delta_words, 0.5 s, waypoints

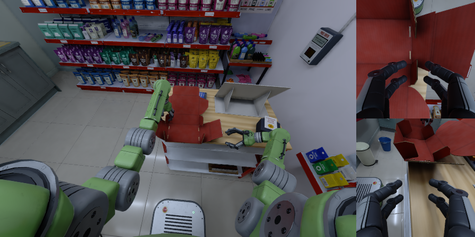R 322 706 391, -77 57 28, 19 -21 96, 55, tips 18 -35 146, 18 36 147, -18 36 147, -18 -36 147. L -86 661 531, 0 100 0, -100 0 9, 37, tips 18 27 147, 18 -27 146, -18 -26 147, -18 26 146. Base. Head 5 52. Camera 1626, 0 79 62, 100 0 0

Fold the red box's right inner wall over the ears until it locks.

R right 0 open 1t500500500i500501500m500500500r500500500 L left 2 down 24 away 1 ccw 1t500499500i500500500m500500499r500500500 B500500500
